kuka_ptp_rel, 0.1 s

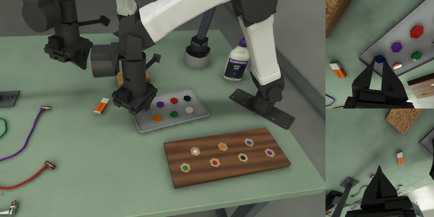R joints 25 22 82 68 91 8, 389 -146 99, 13 4 -99, -29 96 0, 0. L joints 40 30 90 59 91 50, 323 40 18, 2 0 -100, -17 98 0, 22. Camera 650 377 492, -54 -44 -72, -67 74 4

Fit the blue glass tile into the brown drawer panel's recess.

L: PTP_REL {A1 0.00, A2 0.00, A3 -0.10, A4 0.26, A5 0.00, A6 0.00}
L: GRIP(19.9)
